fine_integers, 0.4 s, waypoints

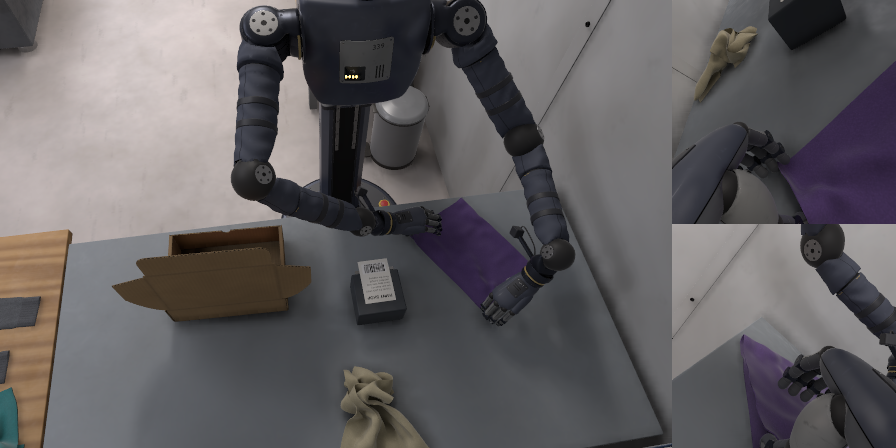R 378 145 30, 0 50 -87, -11 86 49, 51, tips 16 15 123, 21 80 125, 4 81 125, -13 81 122, -28 83 109. L 616 288 22, 1 9 -100, -41 91 8, 52, tips 15 -13 124, 21 -81 125, 4 -80 125, -12 -80 122, -28 -83 109. Base. Camera 986 -212 1196, -49 9 -87, 14 99 3
37769,14458,2950,-1623,30018,7965,5052,1554,1495,12318,2087,8022,12541,414,8072,12530,-1251,8086,12182,-2753,8286,10882,61621,28845,2246,-6583,30437,1294,5249,1525,-1317,12410,2084,-8087,12534,356,-8045,12538,-1247,-8042,12176,-2799,-8293,10947,0,0,0

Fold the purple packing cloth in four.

38525,13927,5082,-1398,30346,6652,7096,1563,-184,12340,2087,8422,12541,414,8472,12530,-1251,8486,12182,-2753,8686,10882,61557,28777,5530,-6584,30436,1298,5229,1495,-1250,12412,2130,-8101,12526,360,-7971,12530,-1244,-8060,12178,-2793,-8311,10944,-3,0,4
